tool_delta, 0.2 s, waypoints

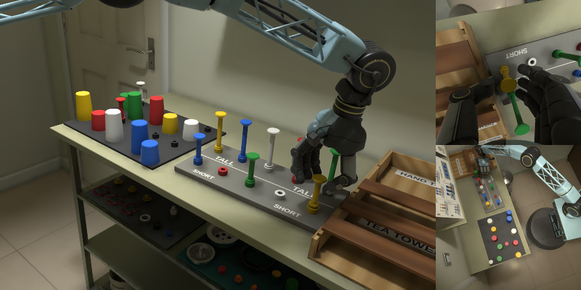R 256 427 716, -11 99 13, -59 -17 79, 36, tips 0 -29 176, 30 27 178, 0 30 178, -30 27 178. Camera 540, 3 44 90, 100 -6 0

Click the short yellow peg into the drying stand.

R500502489500500500507t500496500i500504500m500503500r500504500
